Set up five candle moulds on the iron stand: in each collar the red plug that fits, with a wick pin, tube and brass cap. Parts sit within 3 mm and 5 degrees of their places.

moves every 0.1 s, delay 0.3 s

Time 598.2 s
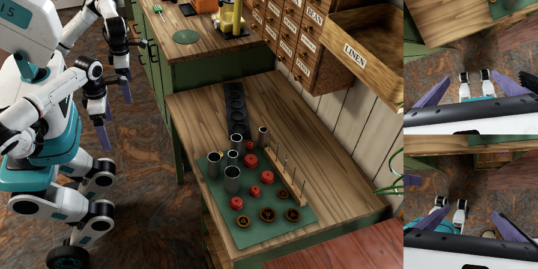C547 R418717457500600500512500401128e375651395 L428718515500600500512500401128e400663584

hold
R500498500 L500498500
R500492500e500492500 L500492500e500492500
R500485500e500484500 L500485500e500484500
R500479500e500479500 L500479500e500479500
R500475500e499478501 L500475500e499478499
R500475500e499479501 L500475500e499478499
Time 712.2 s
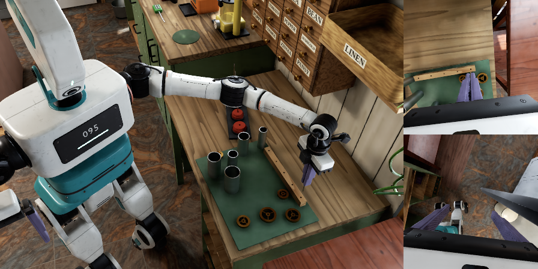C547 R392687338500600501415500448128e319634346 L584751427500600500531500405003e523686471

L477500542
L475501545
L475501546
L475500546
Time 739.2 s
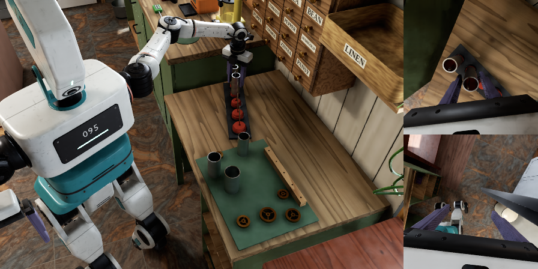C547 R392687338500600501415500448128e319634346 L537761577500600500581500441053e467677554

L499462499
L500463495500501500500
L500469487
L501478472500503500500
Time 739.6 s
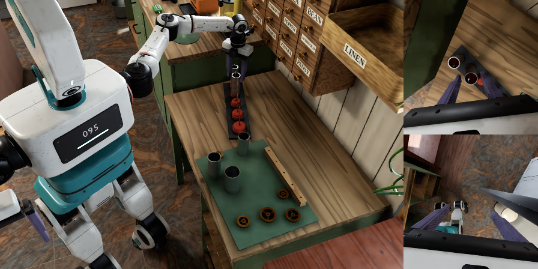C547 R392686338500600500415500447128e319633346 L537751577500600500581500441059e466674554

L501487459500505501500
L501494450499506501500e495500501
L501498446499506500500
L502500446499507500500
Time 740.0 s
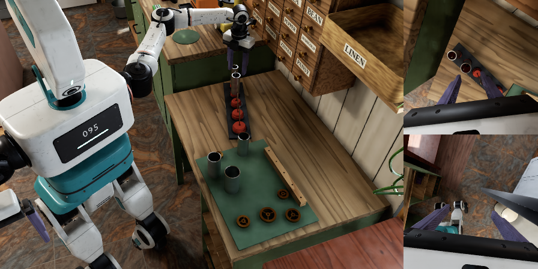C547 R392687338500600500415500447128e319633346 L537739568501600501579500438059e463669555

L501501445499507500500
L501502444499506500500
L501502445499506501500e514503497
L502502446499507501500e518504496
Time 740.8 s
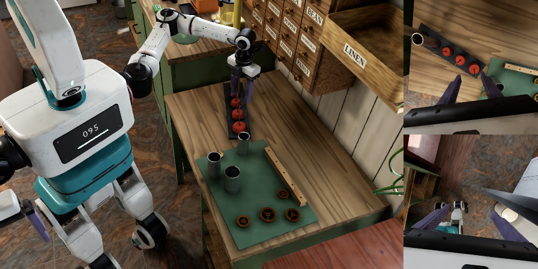C547 R392687338500600501415500448128e319634346 L537738521500600501565501424059e468668553

L501516452499506500500
L501520461499505500500
L500523474499503500500
L500520485499502500500
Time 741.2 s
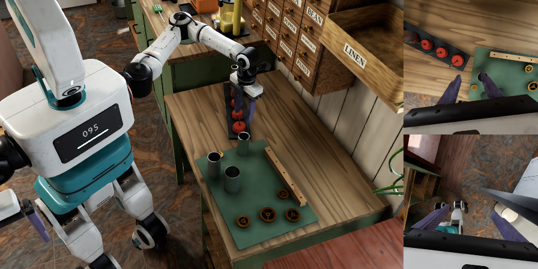C547 R392686338500600500415500447128e319633346 L537742498500600501558501419059e480670549

L500515494
L501508499
L500502500
hold
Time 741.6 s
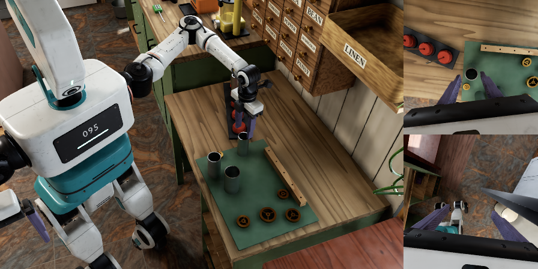C547 R392687338500600500415500447128e319633346 L537751488500600501554501416059e488672544

hold
L501509500
L501519500
L500526500
L500528500
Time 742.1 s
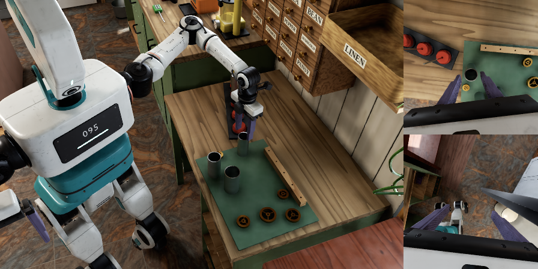C547 R392687338500600501415500447128e319633346 L537753488500600500555500416059e489672544

L501522500
L501515500
L500508500
hold
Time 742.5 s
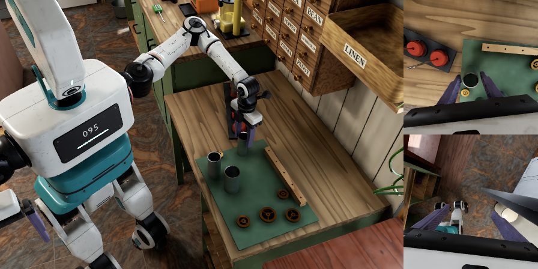C547 R392687338500600501415500448128e319633346 L537764488500600500555500416059e491672542

hold
hold
hold
L500500500500500500478
hold
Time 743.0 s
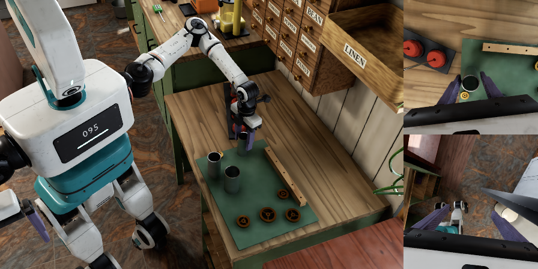C547 R392687338500600501415500447128e319633346 L537767488500600500555500416059e492673541

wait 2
L500498500
L500491500
L500483500
L500474500500500500490e494501504
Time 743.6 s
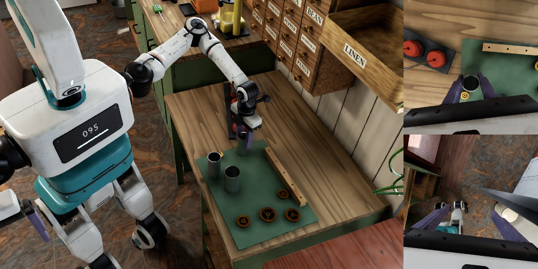C547 R392687338500600501415500447128e319633346 L537767488500600500555500416044e492673542

L500468499e493503505
L500471500e495501503
L500479500
L500489500
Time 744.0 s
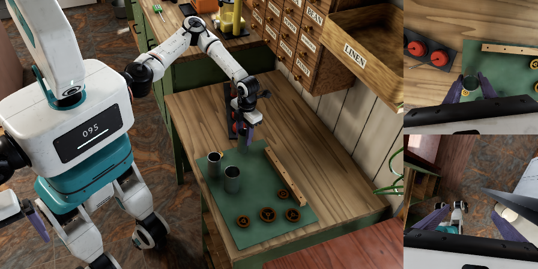C547 R392687338500600501415500448128e319633346 L537760488500600500555500416044e490672543

hold
hold
hold
hold
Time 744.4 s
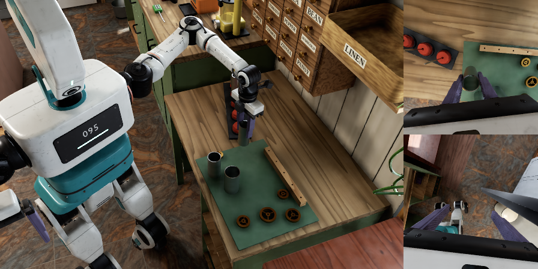C547 R392687338500600501415500448128e319633346 L537751488500600500554500416044e489672544

hold
L500491500
L500481501
L499471505
L499464510
L499461519
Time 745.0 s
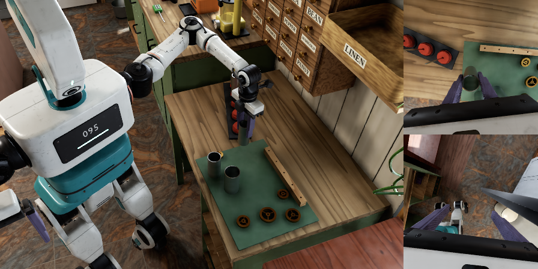C547 R392687338500600500415500447128e319633346 L537749488500600500555500416044e488672544

L499462527
L499469537e480499510
L498478544e478500510
L498486548e476500510
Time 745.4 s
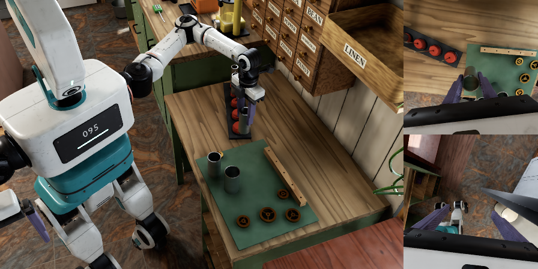C547 R392687338500600501415500448128e319633346 L537735492501600500554500416044e485671546

L498493549
L498499550
L498502551
L498503551
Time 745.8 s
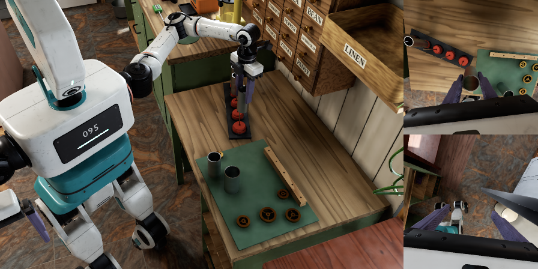C547 R392687338500600501415500448128e319634346 L537724510500600500554499416044e475671551

L499503550e485502504
L499503548
L498504545
L498503539
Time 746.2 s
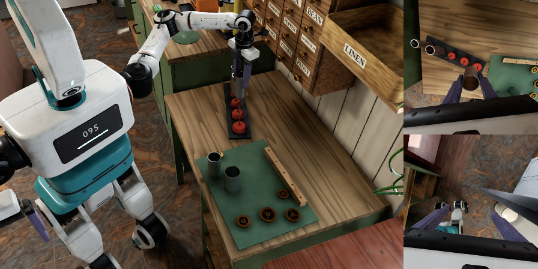C547 R392687338500600501415500448128e319634346 L536724532500600499554499416044e465670554

L499502532
L499501523
L500501515501500500500
L500500507
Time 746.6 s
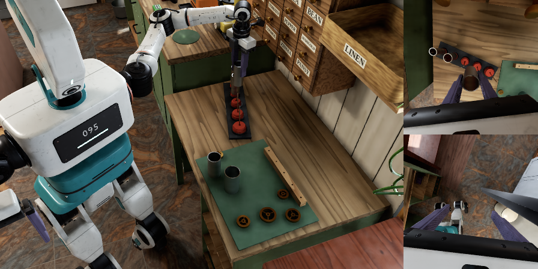C547 R392687338500600500415500447128e319633346 L536726552500600499554499416044e462670555

hold
hold
hold
Re500504502 L502508500e502507500
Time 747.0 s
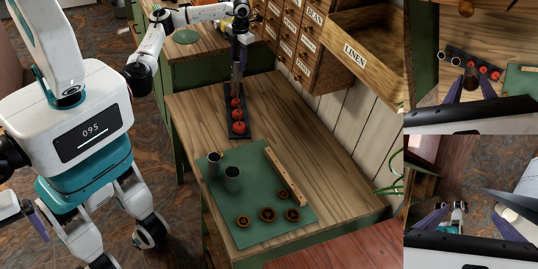C547 R392687338500600501415500447128e319633346 L536726559500600500554500416044e462670555

L503518500
L502528500
L500535500
L500540500
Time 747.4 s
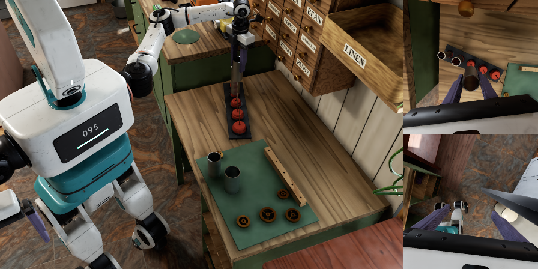C547 R392687338500600501415500448128e319634346 L536728559500600500554500416044e462671555

L500540500e500513501
L500536499
L500530500
L500521500
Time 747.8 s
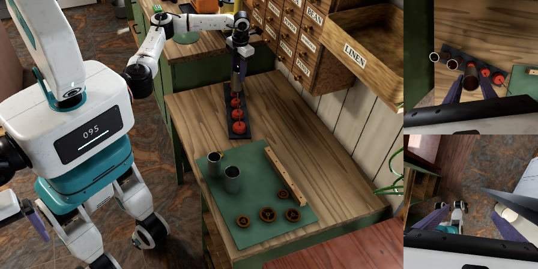C547 R392686338500600500415500448128e319634346 L537743559500600500555500416044e462674555

L500513500
L500509500500497500500
L500507501500494500500
L500507500500493500500
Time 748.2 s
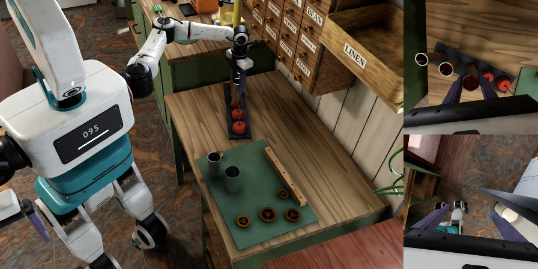C547 R392687338500600501415500448128e319634346 L537756559500600500554500416044e462678555

L500507500500494500500
L500504500500496500500
hold
hold
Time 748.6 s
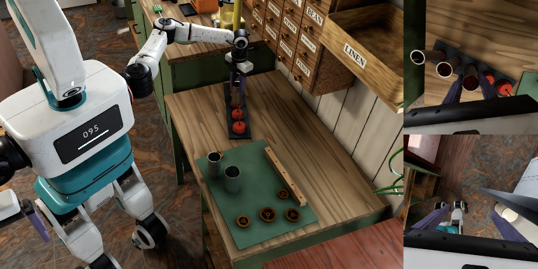C547 R392687338500600501415500448128e319634346 L537760559500600500560500420044e463679555

L500503500500500500515
hold
hold
hold
hold
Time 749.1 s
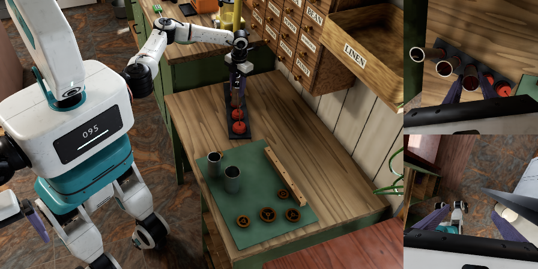C547 R392687338500600501415500447128e319634346 L537760559500600500563500422044e463679555

hold
hold
hold
hold
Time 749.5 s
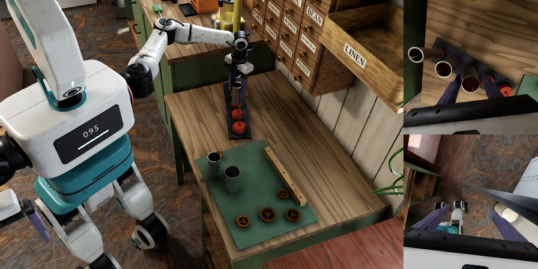C547 R392687338500600501415500448128e319634346 L537761559500600500563500422059e463679555

L500491500500500500506
L500480500e497499502
L499469500
L499462499
L497462492
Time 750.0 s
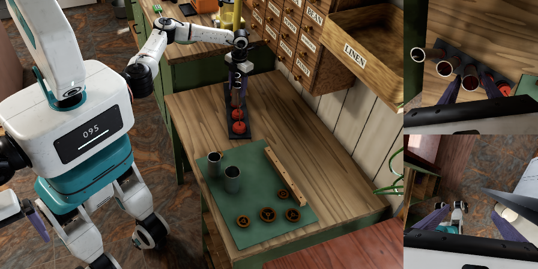C547 R392687338500600500415500448128e319634346 L537758559500600500563500422059e463678555

L495466483500501500500
L492474470e492495501
L489483459500501501500e493499501
L487493453500502501500e494501501
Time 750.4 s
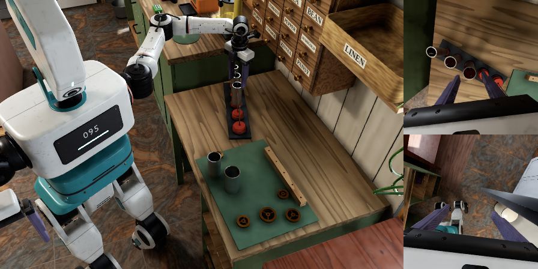C547 R392687338500600500415500448128e319634346 L536743557501600500563500422065e461675555

L486500451
L486504450499501500500
L486508450499502500500
L486510450e507502499
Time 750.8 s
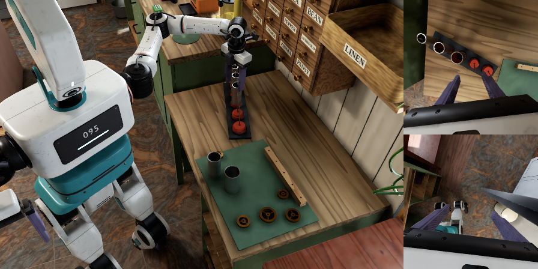C547 R392687338500600500415500447128e319634346 L530736539500600501561501421065e458673556

L486511450499501501500e513503498
L486512451499502501500e517503497
L486512451e521503496
L486511451499502500500
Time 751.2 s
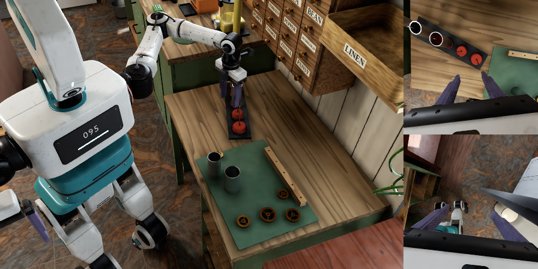C547 R392687338500600501415500448128e319634346 L524740518501600502560501420065e458673556

L487511451
L486512451499501501500
L486511451499502501500
L486511452499502500500
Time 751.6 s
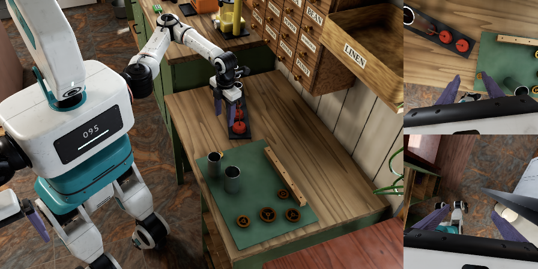C547 R392686338500600500415500447128e319634346 L517745496501600501557501418065e467674554

L487510455
L489508461499501500500
L491507468
L494505478499501500500
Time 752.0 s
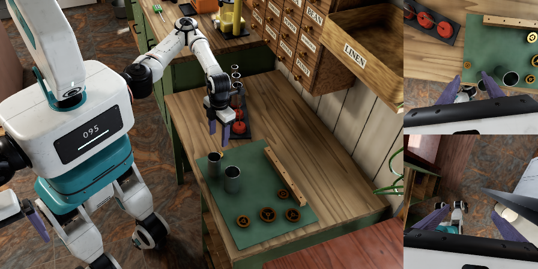C547 R392687338500600500415500448128e319634346 L511750476500600501556501417065e484675547

L496503486
L498501493
hold
hold
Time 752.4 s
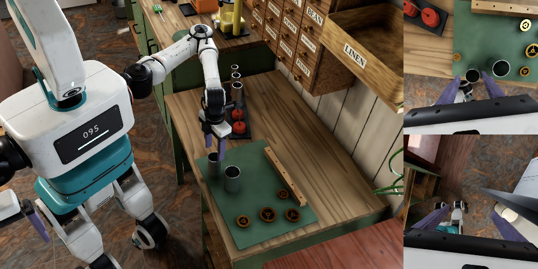C547 R392687338500600500415500447128e319634346 L507752463500600501555501416065e497677538

hold
L501510500
L501520500
L500526500
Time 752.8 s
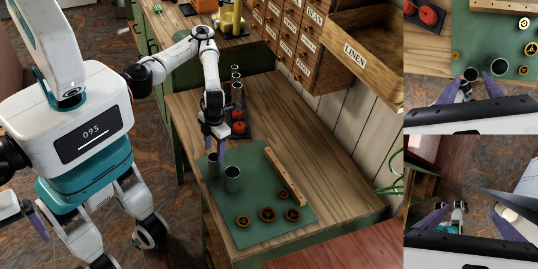C547 R392687338500600500415500448128e319634346 L507752462500600500555500416065e499677536

L500527500
L500523500
L501516500
L501508500
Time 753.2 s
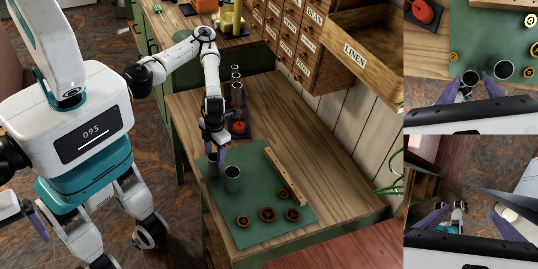C547 R392687338500600500415500448128e319634346 L507761462500600500555500416065e500678535

hold
hold
L499500500500500500478
hold
